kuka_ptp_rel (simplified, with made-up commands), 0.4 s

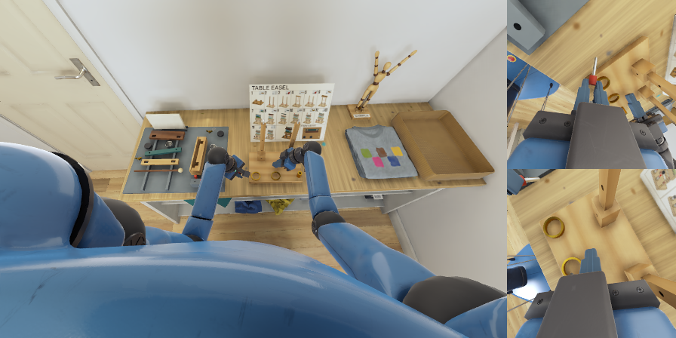R joints -11 23 65 35 -79 -79, 571 3 795, 4 58 -81, 100 -8 0, 0. L joints 0 -3 108 15 -91 61, 470 155 826, 24 -26 -93, 81 -47 34, 12. Torso joints 685. Base. Camera 94 14 1593, 47 10 -88, 21 -98 0

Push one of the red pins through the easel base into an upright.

R: GRIP(0.3)
L: PTP_REL {A1 -8.63, A2 0.77, A3 -1.92, A4 -10.41, A5 5.02, A6 -5.51}
L: GRIP(0.0)
